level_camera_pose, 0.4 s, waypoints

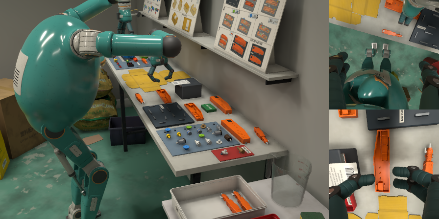R -22 568 1694, 12 99 -9, -95 9 -29, 28, tips 0 -23 127, 12 21 129, -12 22 129. L -193 350 1699, 0 100 0, 50 0 -87, 126, tips 0 75 145, 12 -74 147, -12 -74 147. Base. Camera 661, -1 39 92, 100 2 0
R494642673512599491405509471028t500500500i500500500m500500500 L452587675500600500550500413126t500500500i500500500m500500500 B500500500

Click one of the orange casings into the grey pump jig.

R500646656509599488404505472019t500504502i500495501m500495501
